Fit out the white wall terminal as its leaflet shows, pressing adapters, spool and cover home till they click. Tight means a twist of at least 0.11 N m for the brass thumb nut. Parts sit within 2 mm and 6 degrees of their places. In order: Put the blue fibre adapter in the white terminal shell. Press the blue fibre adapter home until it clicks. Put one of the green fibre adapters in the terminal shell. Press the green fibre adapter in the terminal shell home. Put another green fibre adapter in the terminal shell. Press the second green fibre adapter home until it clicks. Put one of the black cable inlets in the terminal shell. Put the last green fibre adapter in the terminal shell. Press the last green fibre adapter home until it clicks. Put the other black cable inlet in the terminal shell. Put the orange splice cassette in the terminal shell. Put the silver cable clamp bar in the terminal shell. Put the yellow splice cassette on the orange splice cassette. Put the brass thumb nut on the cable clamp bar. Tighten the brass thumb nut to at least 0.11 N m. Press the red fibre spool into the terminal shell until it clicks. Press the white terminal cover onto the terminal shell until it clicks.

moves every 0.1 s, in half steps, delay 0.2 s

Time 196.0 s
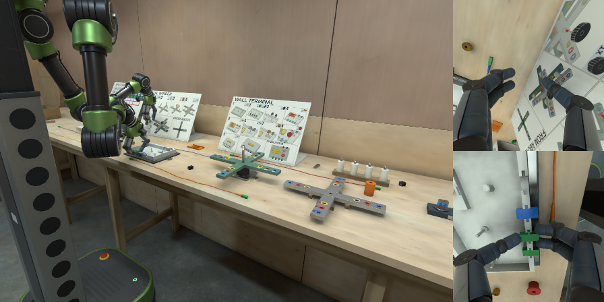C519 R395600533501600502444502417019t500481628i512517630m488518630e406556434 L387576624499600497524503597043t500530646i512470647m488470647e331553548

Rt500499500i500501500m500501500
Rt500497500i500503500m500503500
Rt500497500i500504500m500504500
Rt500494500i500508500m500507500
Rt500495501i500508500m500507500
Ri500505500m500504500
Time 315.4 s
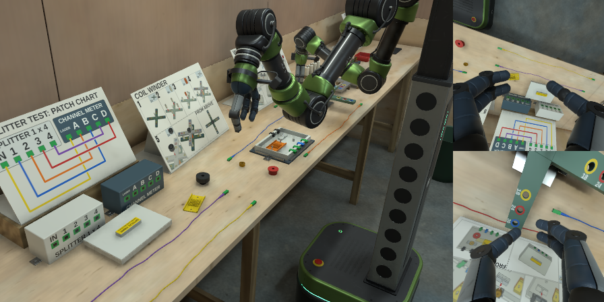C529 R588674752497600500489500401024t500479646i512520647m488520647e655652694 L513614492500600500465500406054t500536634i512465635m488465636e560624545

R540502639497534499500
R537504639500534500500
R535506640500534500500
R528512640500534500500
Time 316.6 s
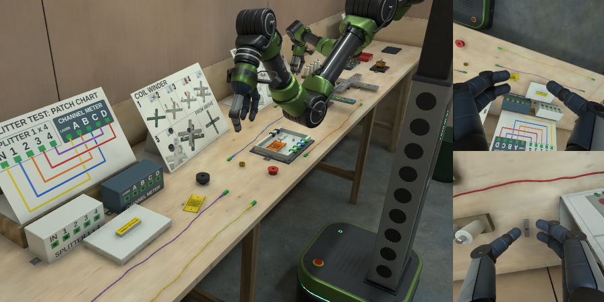C529 R594685819498600496437495422024t500479646i512520647m488520647e634626738 L512614492500600500465500406054t500536634i512465635m488465636e560624545

hold
hold
hold
hold
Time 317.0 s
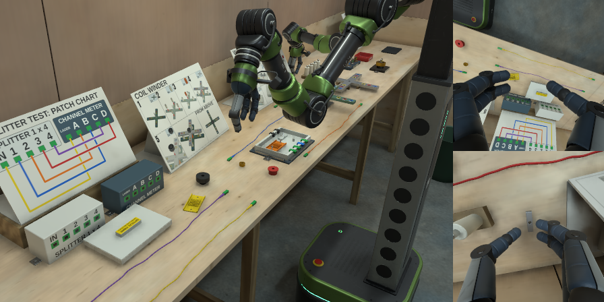C529 R592686821497600497436496424024t500479646i512520647m488520647e633625739 L513614492500600500465500406054t500536634i512465635m488465636e560624545

hold
R503500501
hold
R503500501
hold
R502500499
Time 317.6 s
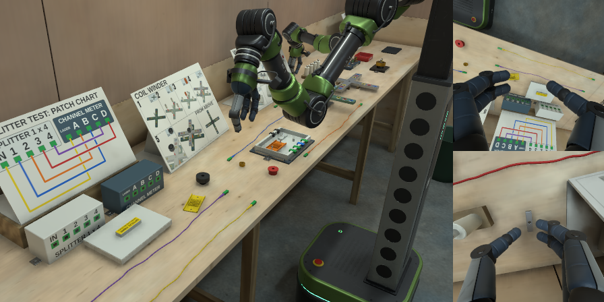C529 R592687821497600497436496424024t500479646i512520647m488520647e633625739 L513614492500600500465500406054t500536634i512465635m488465636e560624545

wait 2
R502510499
R501520497
R501526497
R501528497
R502528496
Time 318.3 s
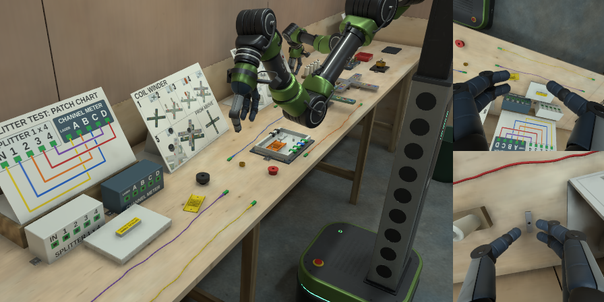C529 R592688820497600497436496424024t500479646i512520647m488520647e633625739 L513614492500600500465500406054t500536634i512465635m488465636e560624545

R502526499
R502522499
R503518501
hold
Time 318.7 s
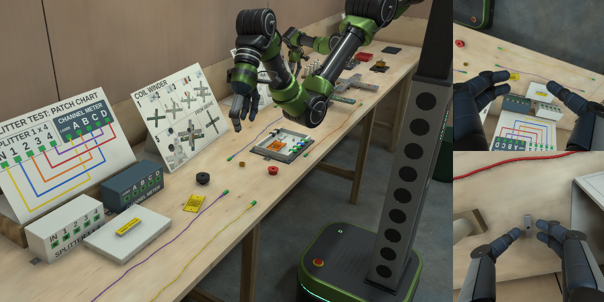C529 R592693820497600497436496424024t500479646i512520647m488520647e632625739 L513614492500600500465500406054t500536634i512465635m488465636e560624545

hold
hold
Rt500505500i500495500m500495500
Ri500494500m500494500
Rt500505500i500494500m500494500
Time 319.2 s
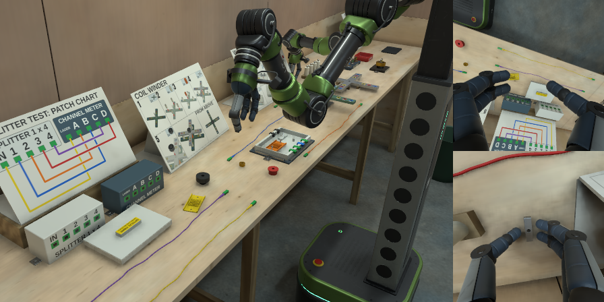C529 R592695820497600497436496424023t500479646i512520647m488520647e632624739 L513614492500600500465500406054t500536634i512465635m488465636e560624545

Rt500505500i500494500m500494500
R502500499t500505500i500494500m500494500
Rt500505500i500494500m500494500
Rt500502499i500498499m500498499
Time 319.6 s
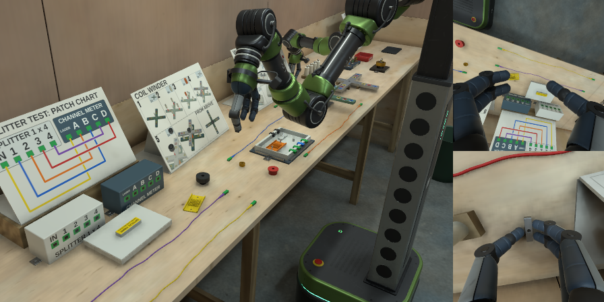C529 R592695820497600497436496424010t500486646i512513647m488513647e632624739 L513614492500600500465500406054t500536634i512465635m488465636e560624545

Rt500504498i500497498m500497498
hold
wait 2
R503500505500486500500
R503498512500472500500
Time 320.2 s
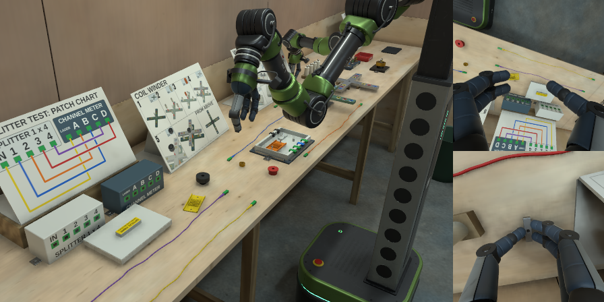C529 R592695820497600497436496424007t500487645i512512647m488512647e632624739 L513614492500600500465500406054t500536634i512465635m488465636e560624545

R504498517500462500500
R505498518500458500500
R504498517500456500500
R504500517500456500500
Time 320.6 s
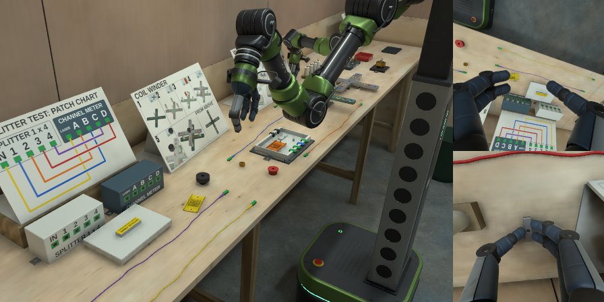C529 R592695822498600497448496415007t500487645i512512647m488512647e633625739 L512614492500600500465500406054t500536634i512465635m488465636e560624545

R504500517500456500500
R505500518500456500500
R503500519501456502500
R503500519501456502500
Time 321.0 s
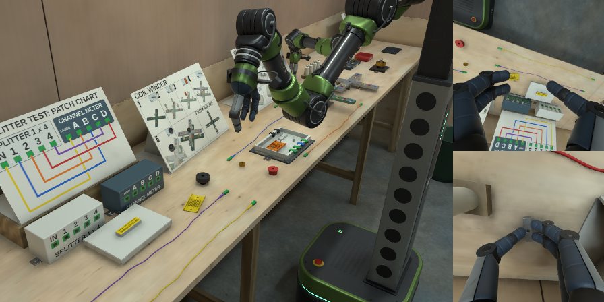C529 R592695825500600496474496404007t500487645i512512647m488512647e635626739 L513614492500600500465500406054t500536634i512465635m488465636e560624545

R502500518501458502500
R504500517500458500500
R504500517500458500500
R504500517500458500500
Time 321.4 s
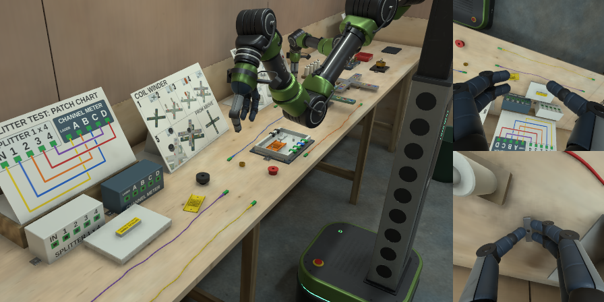C529 R592695828500600496498496400007t500487645i512512647m488512647e637627740 L513614492500600500465500406054t500536634i512465635m488465636e560624545

R503500512501470502500
R503500508
hold
hold
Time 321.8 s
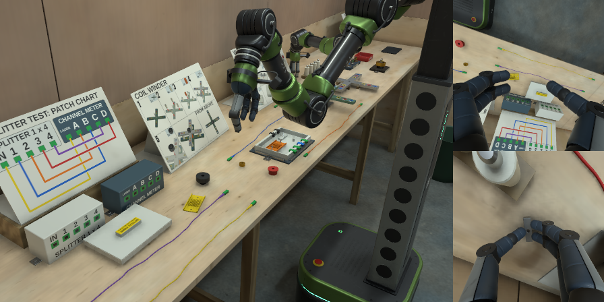C529 R592695830501600497517496401007t500487645i512512647m488512647e639626741 L513614492500600500465500406054t500536634i512465635m488465636e560624545

hold
Rt500502499m500498499
Rt500501500i500499500m500499500
Rt500499500i500501500m500501500
Rt500498500i500502500m500502500
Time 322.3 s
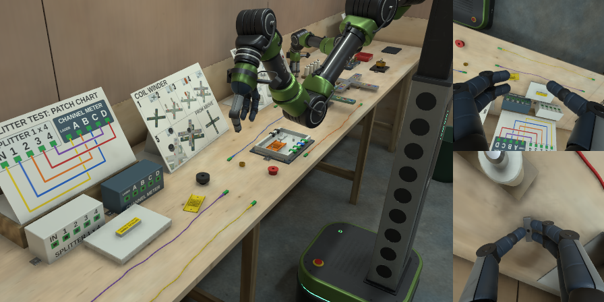C529 R592695830501600497517497402007t500487645i512512647m488512647e639626741 L513614492500600500465500406054t500536634i512465635m488465636e560624545

Rt500496500i500504500m500504500
Rt500496500i500504500m500504500
Rt500496500
Ri500502500
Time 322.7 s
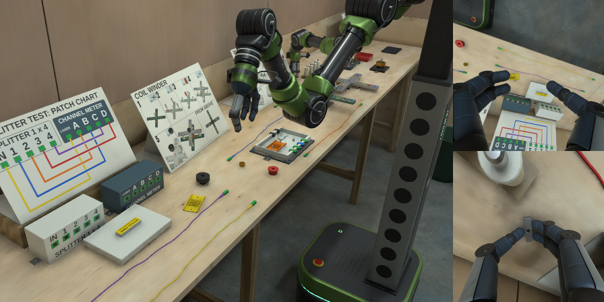C529 R592695830501600497517497402012t500485645i512514647m488514647e639626741 L513614492500600500465500406054t500536634i512465635m488465636e560624545

R503498501
R503492501
R502484499
R502470499t500501500i500501500m500501500
R502458499
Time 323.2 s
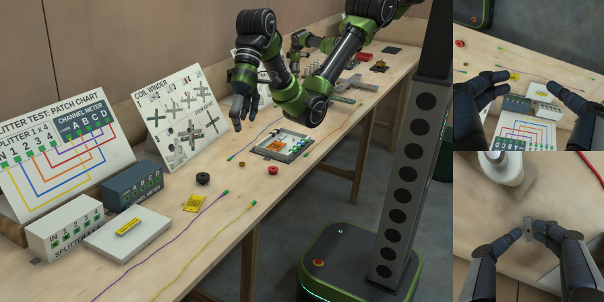C529 R592695830501600497517497402019t500481645i512517647m488517647e639626741 L513614492500600500465500406054t500536634i512465635m488465636e560624545

R503448501
R503442501
R503436501
R502434499t500499500
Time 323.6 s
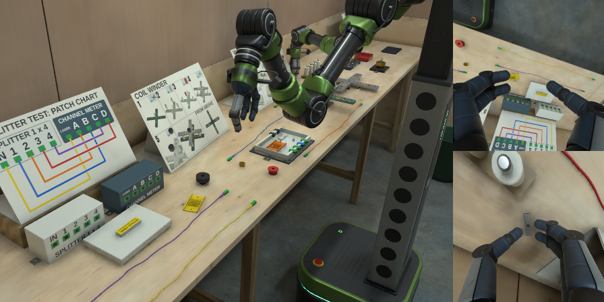C529 R592689830501600497517497402018t500482645i512518647m488518647e639627740 L513614492500600500465500406054t500536634i512465635m488465636e560624545

R502450499
hold
hold
R503496501
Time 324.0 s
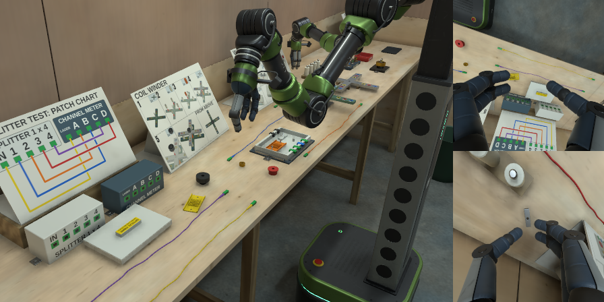C529 R592679830500600497517497402019t500481645i512518647m488518647e639627740 L513614492500600500465500406054t500536634i512465635m488465636e560624545

hold
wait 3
Rt500492503i500508502m500508502
Rt500474506i500526505m500526505
Rt500456503i500539503m500539503
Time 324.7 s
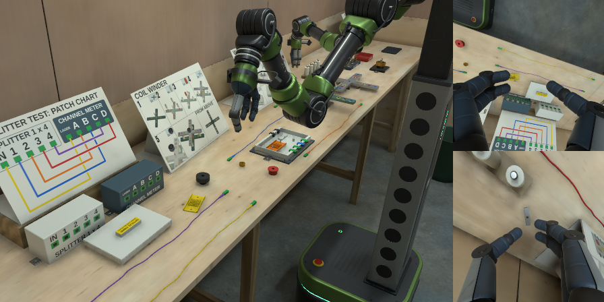C529 R592678830501600497517497402020t500481645i512518647m488518647e639627740 L513614492500600500465500406054t500536634i512465635m488465636e560624545

Rt500456497i500546497m500546497
Rt500468494i500533494m500533494
Ri500519495m500519495
hold
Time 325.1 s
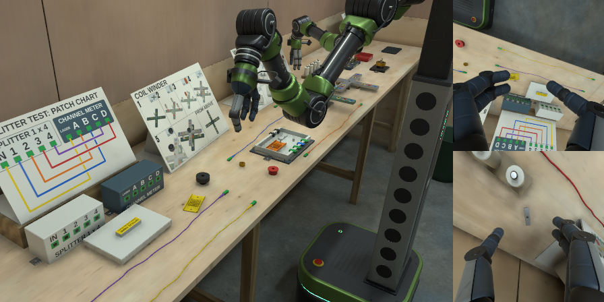C529 R592678830501600497517497402097t500441650i512555651m488555651e639627740 L513614492500600500465500406054t500536634i512465635m488465636e560624545

hold
Rt500504500i500496500m500496500
Rt500512500i500488500m500488500
R502498499503500501500t500512500i500488500m500488500
Rt500511500i500489500m500489500
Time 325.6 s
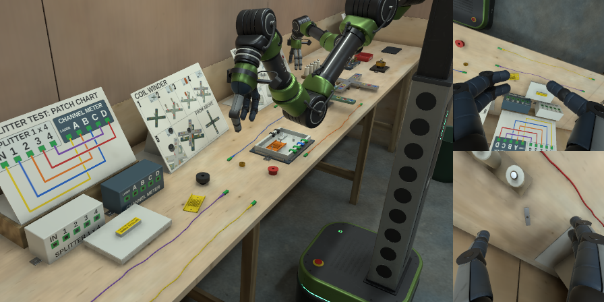C529 R592678830501600497517497402126t500426646i512573647m488573647e639627740 L513614492500600500465500406054t500536634i512465635m488465636e560624545

R502498499506500501500t500511500i500489500m500489500
Rt500511500i500489500m500489500
R503500498506500501500t500511500i500489500m500489500
R502498499t500511499i500489498m500489498
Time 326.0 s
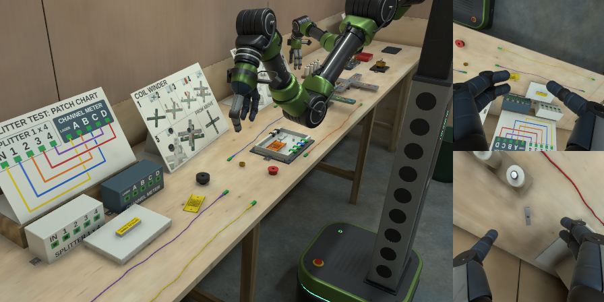C529 R592678830500600498517498402099t500441646i512557647m488557647e639628740 L513614492500600500465500406054t500536634i512465635m488465636e560624545

R502500499504500502500t500511494i500489493m500489493
R502498499504500502500t500512489i500488488m500488488
R502500499506500501500t500512485i500488486m500488486
R503500501t500511489i500489490m500489490
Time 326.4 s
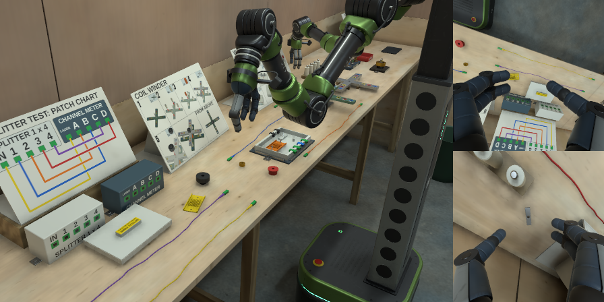C529 R592678830500600501517501401069t500456644i512542644m488542644e640629738 L513614492500600500465500406054t500536634i512465635m488465636e560624545

R503504501504500499500t500511494i500490495m500490495
R503506501504500499500t500510498i500490499m500491499
R502508499506500501500t500506500i500495500m500495500
R502510499t500505500i500495500m500495500
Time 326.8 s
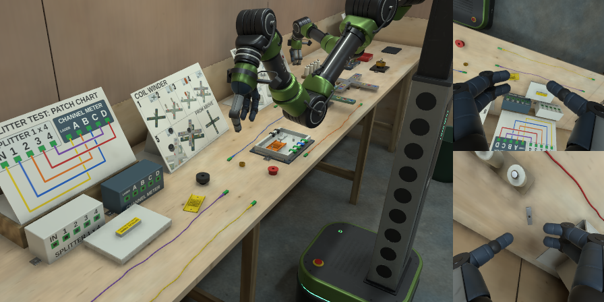C529 R592678830500600504517504402037t500472630i512527631m488526631e640630737 L513614492500600500465500406054t500536634i512465635m488465636e560624545

R502510499504498502500t500502499i500498499m500498499
R502510499504498502500t500502500i500498500m500498500
R503510498506500501500t500502499i500499500m500499500
R502510499506500501500t500500501i500500501m500500501
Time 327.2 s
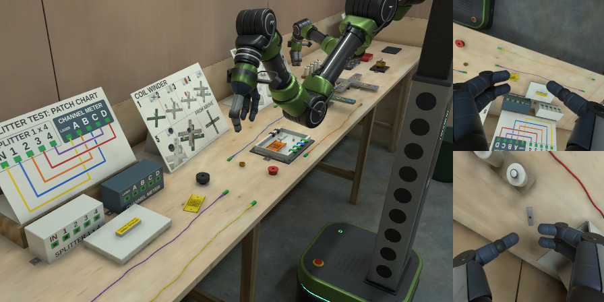C529 R592680830499600506518506402026t500478629i512521630m488521630e641632735 L513614492500600500465500406054t500536634i512465635m488465636e560624545

R502510499t500501500i500499500m500499500
R502510499506500501500
R502512499
R502510499506500501500
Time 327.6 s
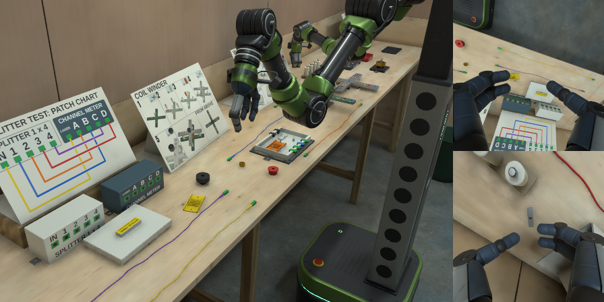C529 R592681830498600509518509402025t500479630i512521631m488521631e641633734 L513614492500600500465500406054t500536634i512465635m488465636e560624545

R502510499
R502510499504500502500
R502510499506500501500
R502512499
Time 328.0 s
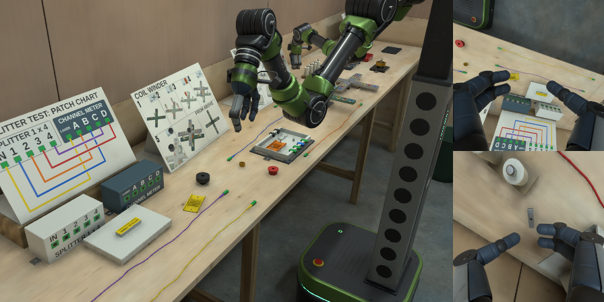C529 R592683830498599511518511402023t500479629i512520631m488520631e642634733 L513614492500600500465500406054t500536634i512465635m488465636e560624545

R502510499506500501500
R500510500
R499510498506500501500
R499510498
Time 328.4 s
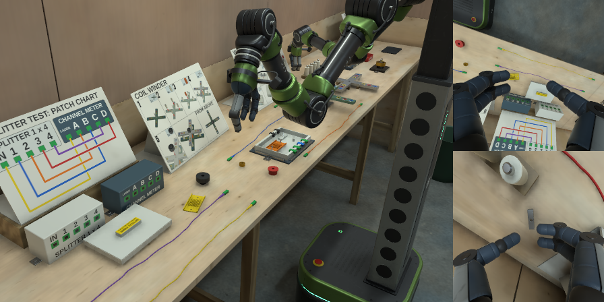C529 R592685829498599514518514403023t500479629i512520631m488520631e642635732 L513614492500600500465500406054t500536634i512465635m488465636e560624545

R501510497504500499500
R502510499506500501500
R502508499
R502506499
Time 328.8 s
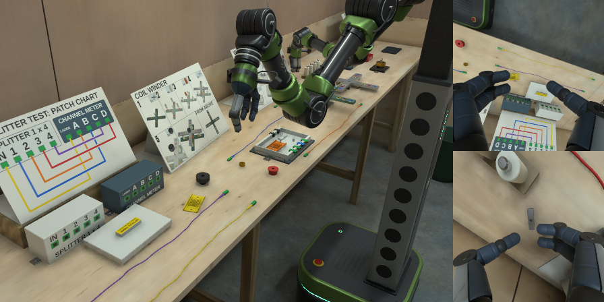C529 R591687829497599516518517403023t500479629i512520631m488520631e642636730 L513614492500600500465500406054t500536634i512465635m488465636e560624545

hold
hold
hold
R501512502
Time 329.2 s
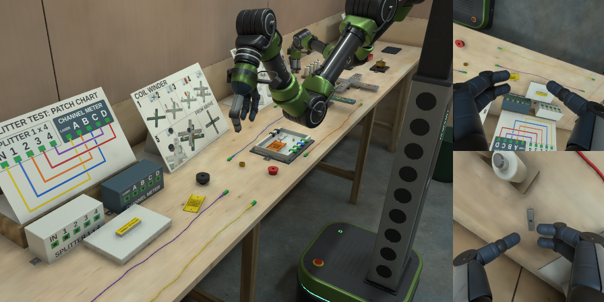C529 R591688829497598518517518403023t500479629i512520631m488520631e643636729 L513614492500600500465500406054t500536634i512465635m488465636e560624545

R501524502
R501532502
R501536502501498502500
R501536502
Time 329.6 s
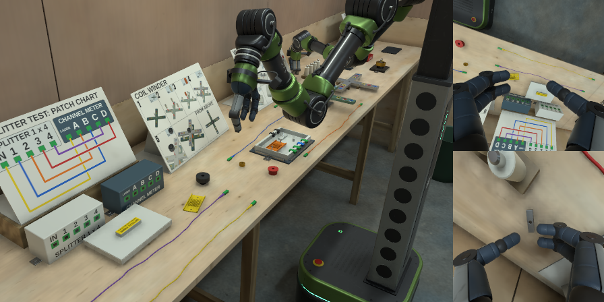C529 R591691829497598518517518403023t500479629i512520631m488520631e643636730 L513614492500600500465500406054t500536634i512465635m488465636e560624545

R503536501
R503530501
R503522501
R503514501
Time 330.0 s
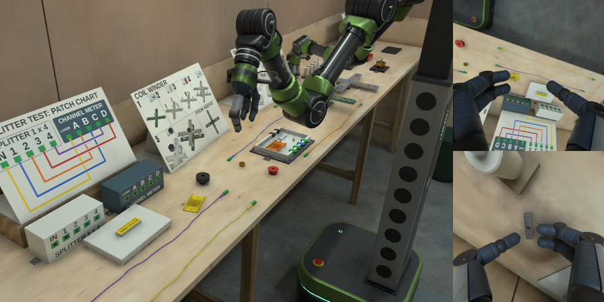C529 R591697829496598519518519404023t500479629i512520631m488520631e643636730 L513614492500600500465500406054t500536634i512465635m488465636e560624545

hold
hold
Rt500504500i500496500m500496500
Rt500505500i500495500m500495500
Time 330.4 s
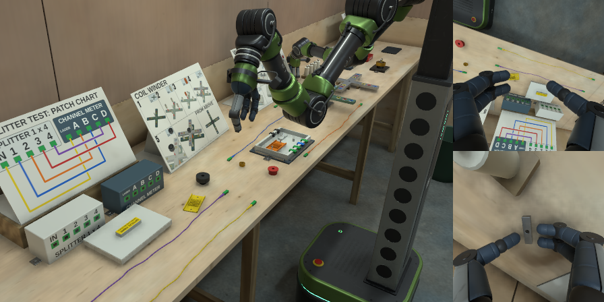C529 R591699830496598519518519404023t500479629i512520631m488520631e642636730 L513614492500600500465500406054t500536634i512465635m488465636e560624545

Rt500505500i500495500m500495500
Rt500505500i500495500m500495500
Rt500505500i500495500m500495500
Rt500505500i500495500m500495500
Rt500505500i500495500m500495500
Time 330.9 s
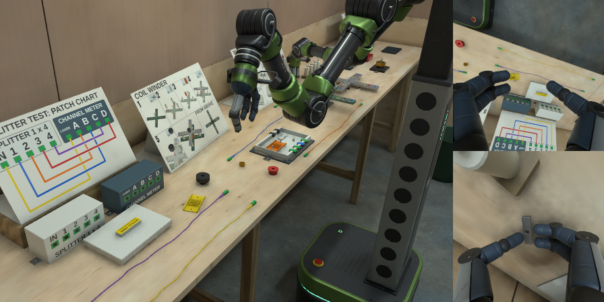C529 R591699830496598519518519404012t500485629i512514631m488515631e642636730 L513614492500600500465500406054t500536634i512465635m488465636e560624545

Rt500501500i500499500m500499500
Rt500501499i500499499m500499499
Rt500502498i500498498m500499498
R503500501
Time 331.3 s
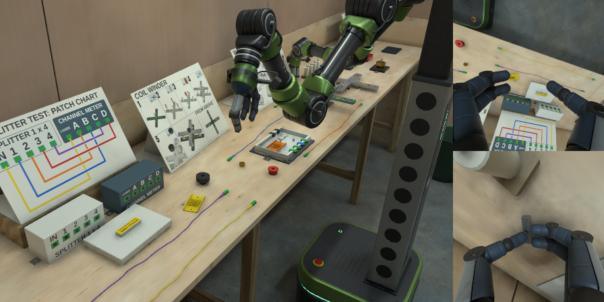C529 R591698829496598519518519404004t500490629i512510631m488511631e643636730 L513614492500600500465500406054t500536634i512465635m488465636e560624545

R503496501t500503499i500497499m500497499
R503490501
R503484501
R503476501m500498499
